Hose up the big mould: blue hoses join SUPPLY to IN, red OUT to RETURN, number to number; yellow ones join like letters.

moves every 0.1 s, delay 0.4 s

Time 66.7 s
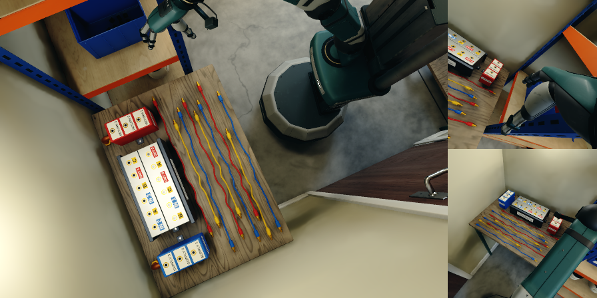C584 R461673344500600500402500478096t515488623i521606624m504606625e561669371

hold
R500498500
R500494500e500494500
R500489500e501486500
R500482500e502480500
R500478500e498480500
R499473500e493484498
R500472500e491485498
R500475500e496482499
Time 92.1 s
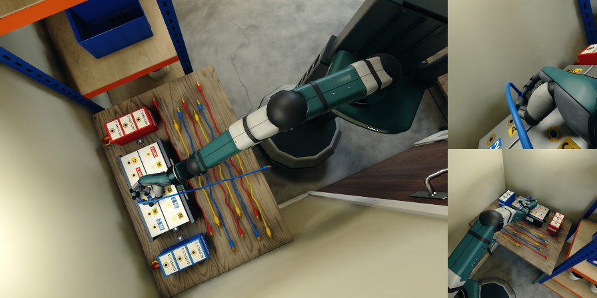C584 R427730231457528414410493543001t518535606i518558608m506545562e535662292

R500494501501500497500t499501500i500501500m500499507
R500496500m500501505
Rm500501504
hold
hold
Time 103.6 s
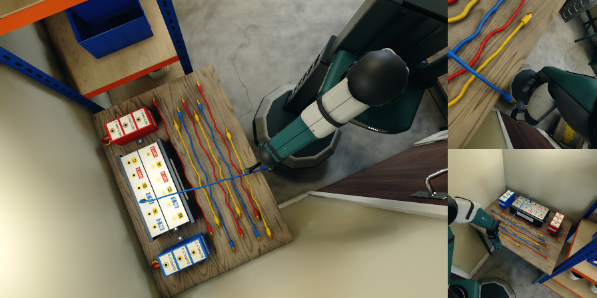C584 R539758267532582452484554582011t517528606i517566608m506544574e566621297

R498506497
hold
R500500499
hold
hold
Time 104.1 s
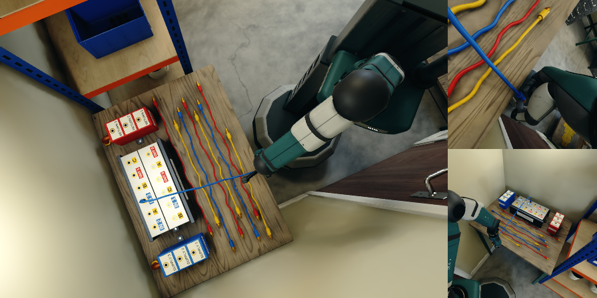C584 R537764262535582454481554582011t517528606i517566608m506544574e562627291

Rt500504500i501495500
hold
Rt500504500i501495500
Ri500495500
Rt500502500i500495500
Rt500499500i500497500
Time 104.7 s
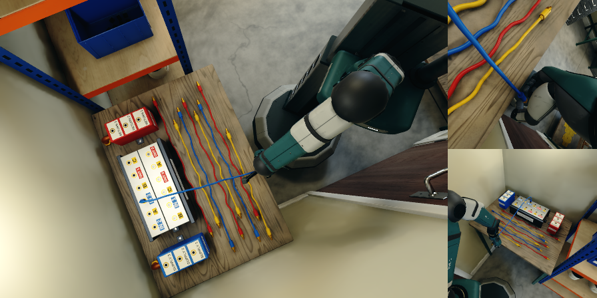C584 R537765262534582454481554582011t517528606i517566608m506544574e561628290

Rt501508496i502491495m500500499
Rt502518489i504483487m500500497
Rt503525484i505478482
Ri505478482m500500497
Rt504526484i506475481m500500497
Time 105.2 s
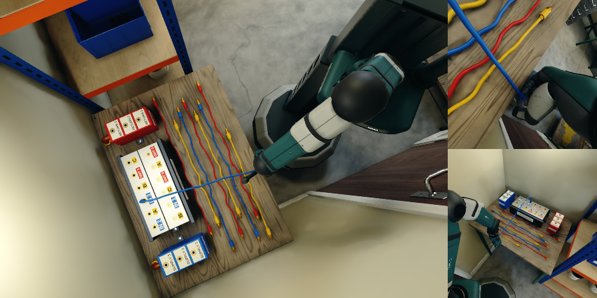C584 R537765262534582454481554582004t517532607i518559609m506544574e561628290

Rt503521488i504479485m500500497
Rt503516492i504481488m500500497
Ri504482488m500500497
Rt504519489i505480485m500500497
R500495500t504521487i505478483m500500497
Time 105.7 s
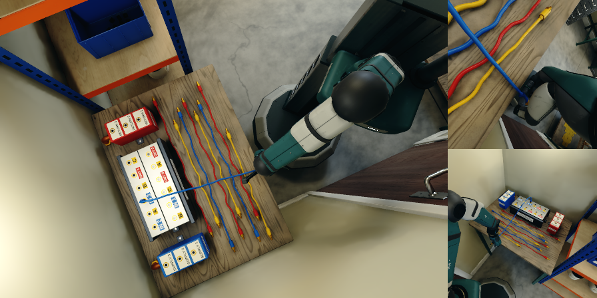C584 R537764262534582454481554582000t517536604i519557608m506544570e562628290

R499488500t504523485i506476480m500500497
R498476499499499501500m500501498
R496464497498499502500m500501498
R491458492495498506500
R485457486491497510500
